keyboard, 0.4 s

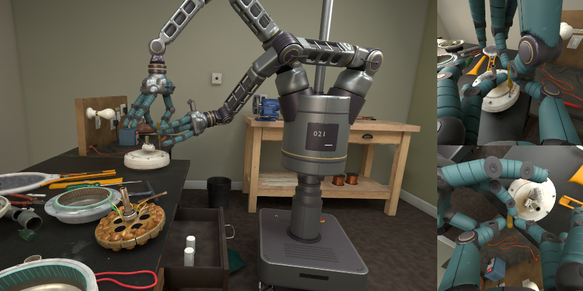R -286 165 1234, 0 100 0, -66 1 -75, 22, tips 0 -26 231, 37 155 215, 0 24 234, -37 151 218. L -274 203 1238, -90 22 -38, -39 1 92, 12, tips 0 23 232, 37 -124 232, 0 -18 234, -37 -124 232. Camera 496, 1 21 98, 100 -4 0

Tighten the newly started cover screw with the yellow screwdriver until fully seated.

R> a1 w1 q27 z2 index 0 2 -2 ring 0 9 -8 L> x12 thumb 0 -5 -2 middle 0 4 -2
